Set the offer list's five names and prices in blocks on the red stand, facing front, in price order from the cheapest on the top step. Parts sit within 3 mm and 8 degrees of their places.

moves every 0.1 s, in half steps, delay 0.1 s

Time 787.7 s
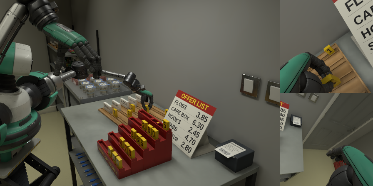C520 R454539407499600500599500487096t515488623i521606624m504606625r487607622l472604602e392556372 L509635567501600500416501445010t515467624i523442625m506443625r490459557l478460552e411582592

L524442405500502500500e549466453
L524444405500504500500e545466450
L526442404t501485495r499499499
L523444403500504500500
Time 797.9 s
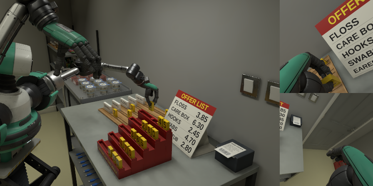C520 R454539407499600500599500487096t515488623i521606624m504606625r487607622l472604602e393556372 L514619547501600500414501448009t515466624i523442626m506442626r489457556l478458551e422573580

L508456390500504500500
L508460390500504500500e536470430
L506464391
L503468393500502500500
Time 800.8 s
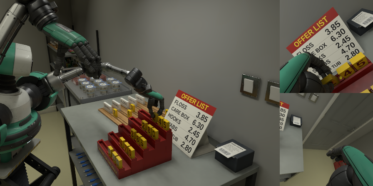C520 R454539407499600500599500487096t515488623i521606624m504606625r487607622l472604602e393556372 L516615501500600499411500455014t515469625i523440626m506440626r489457556l478458551e435569553

L500484500t500508500i500491500m500491500r500500503l500501503
L500472500i500491500m500490500r500501504
L499462503r500502507l501502506
L497460508l501501503
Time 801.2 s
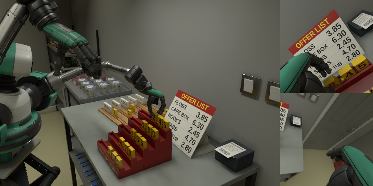C520 R454539407499600500599501487096t515488623i521606624m504606625r487607622l472604602e393556372 L516610501501600499411500455031t515476625i523430626m506430626r490459560l478460554e435567553

L494470525r500500503l500500503
L490484544r500500502l500500502e482490537
L487500570r500500502e474496558
L485510591
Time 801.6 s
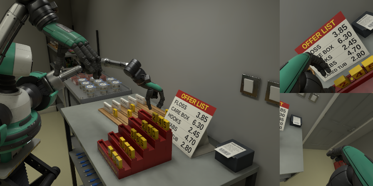C520 R454539407499600500599500487096t515488623i521606624m504606625r487607622l472604602e393556372 L514607510501600499411500455032t515477625i523430626m506430626r490459564l478460558e431565560

L486518602502498499500r500500502l501500501
L488520605501496497500
L488524607501496497500e458518571
L488526607501498497500l500501501
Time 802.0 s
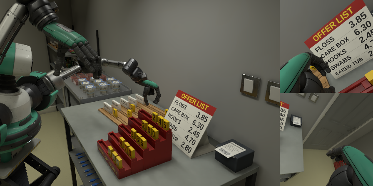C520 R454539407499600500599501487096t515488623i521606624m504606625r487607622l472604602e393556372 L511611532502600500412502453033t515477625i523430626m506429626r490459566l479460559e423570576

L488524607504498498500
L487526608504496498500
L487526608
L488526605501498497500e451528547
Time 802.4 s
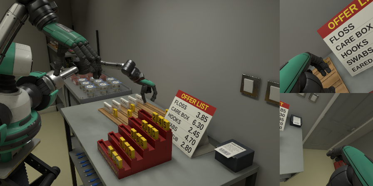C520 R454539407499600500599501487096t515488623i521606624m504606625r487607622l472604602e393556372 L509617555504600501413504451033t515477625i523430626m506429626r490459566l478461560e414576588

L488524605501496497500e450528543
L486524606503496496500e452530538
L487524608503496496500e455528532
L487526608e455526528
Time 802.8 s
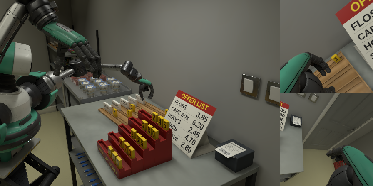C520 R454540407499600500599501487096t515488623i521606624m504606625r487607622l472604602e393556372 L506622577506600503414507449033t515477625i523430626m506429626r490459566l478461560e404582597

L488524607501498497500
L488524605503496496500
L486524606
L486524606503496496500
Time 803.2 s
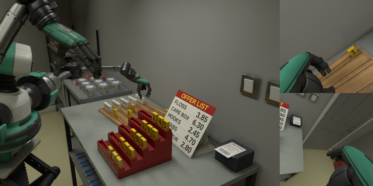C520 R454539407499600500599501487096t515488623i521606624m504606625r487607622l472604602e393556372 L504627599508600504415509448033t515477625i523430626m506429626r490459566l478461560e396587601

L488526605
L488526605501498497500
L488526605501498497500
L488526605503496496500
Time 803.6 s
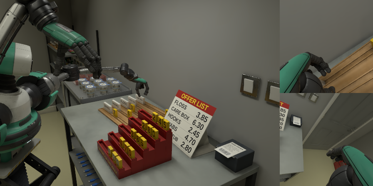C520 R454539407499600500599500487096t515488623i521606624m504606625r487607622l472604602e393556372 L502633622509599505416510446033t515477625i523430626m506429626r490459566l478461560e391591603

L488524605
L487522603501498497500
L489520594501498497500
L491518579
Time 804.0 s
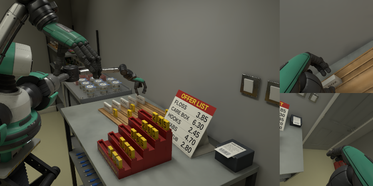C520 R454539407500600500599500487096t515488623i521606624m504606625r487607622l472604602e393556372 L499638643511599505417512445033t515477625i523430626m506429626r490459566l478461560e393591602

L495518555e517494494
L497516532e515494495
L498508514
hold
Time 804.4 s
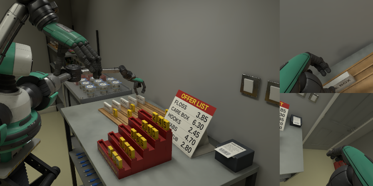C520 R454540407499600500599501487096t515488623i521606624m504606625r487607622l472604602e393556372 L499642652511599506418513445033t515477625i523430626m506429626r490459566l478461560e396591601

hold
L500500500
hold
L500502500t500496500i500505500m500504500
L500512500t500494500i500507500m500506500
L502526499i500507499m500507499
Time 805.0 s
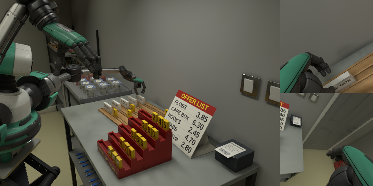C520 R454539407499600500599500487096t515488623i521606624m504606625r487607622l472604602e393556372 L499643652511599506418513445026t515474625i524434626m506433626r490459566l478461560e396591601

L502534499t500495500i500507499m500507499
L500534500t500495500i500506500m500506500
L500524500t500495500m500505500
L500514500t500495500i500505500m500505500
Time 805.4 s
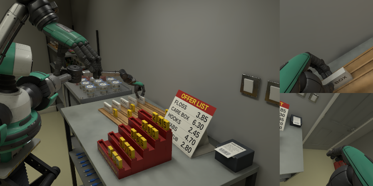C520 R454539407499600500599501487096t515488623i521606624m504606625r487607622l472604602e393556372 L499649652511599506418513445013t515468625i524441626m506440626r490459566l478461560e398592601

Lt500499500i500502500m500501500
Lt501494498i499504499m500503499r500500499l501499499
Lt501488496i499506498m500505497r500500497l501499497
L500502500t502484495i499508497m499507497
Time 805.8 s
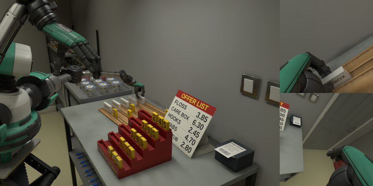C520 R454539407499600500599500487096t515488623i521606624m504606625r487607622l472604602e393556372 L499650652511599506418513445010t515467625i524442626m507442626r490459565l479461558e398592600

Lr500500497l501500497
Lt501485495i498508497m499508497r500500497
L500498500l501500498
L500488500m500507497r500500497l500500498
